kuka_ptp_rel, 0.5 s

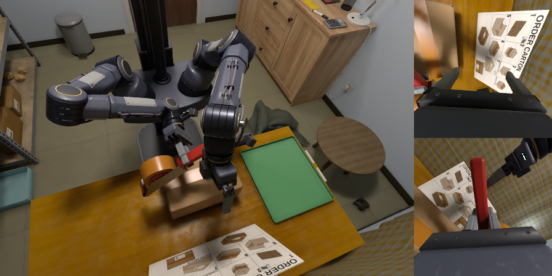R joints 11 57 50 127 16 -94 58, 531 -40 279, 100 4 0, 2 -47 88, 22. L joints -20 54 21 40 -42 78 123, 666 2 336, 37 -7 -93, 93 3 37, 110. Torso joints 477. Base. Camera 822 -126 918, -47 23 -85, 34 94 7

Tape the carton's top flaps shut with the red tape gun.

R: PTP_REL {A1 2.75, A2 -5.44, A3 -2.80, A4 -3.05, A5 -3.36, A6 12.88, A7 -5.98}
R: GRIP(0.0)
L: PTP_REL {A1 0.19, A2 -0.55, A3 0.01, A4 1.10, A5 -0.03, A6 -0.82, A7 0.39}
